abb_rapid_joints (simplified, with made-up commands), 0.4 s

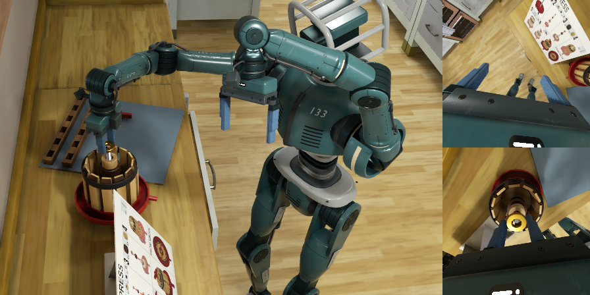R joints 97 37 -78 62 -92 107 87, 575 -289 1191, 0 1 -100, -88 -48 0, 40. L joints 153 3 -128 53 -46 111 -139, 459 126 1473, 18 29 -94, 20 -95 -26, 110. Torso joints 502. Base. Camera 1128 751 2239, -51 -54 -67, -76 64 7
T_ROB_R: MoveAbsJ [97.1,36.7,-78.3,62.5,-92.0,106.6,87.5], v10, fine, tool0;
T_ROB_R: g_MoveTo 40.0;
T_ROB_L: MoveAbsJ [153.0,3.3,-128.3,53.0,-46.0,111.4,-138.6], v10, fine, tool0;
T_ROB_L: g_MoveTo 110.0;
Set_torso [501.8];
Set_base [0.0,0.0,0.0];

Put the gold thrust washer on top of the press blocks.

T_ROB_R: MoveAbsJ [95.2,37.5,-78.6,63.9,-92.4,104.7,87.9], v50, fine, tool0;
T_ROB_R: g_MoveTo 30.0;
